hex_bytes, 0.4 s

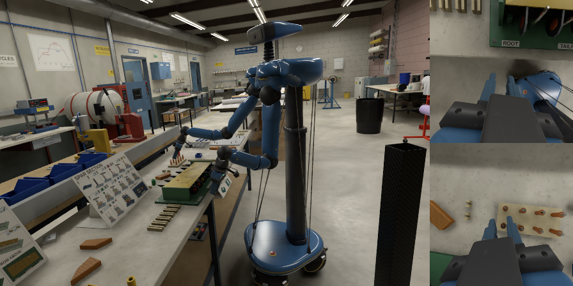R -364 569 1892, -47 88 -1, -1 0 100, 25. L -55 575 1234, -31 94 14, 40 0 91, 26. Base. Camera 1434, -2 25 97, 100 9 0

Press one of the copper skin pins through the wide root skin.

72780996E800800800BD0800800800800800800B8E800800800
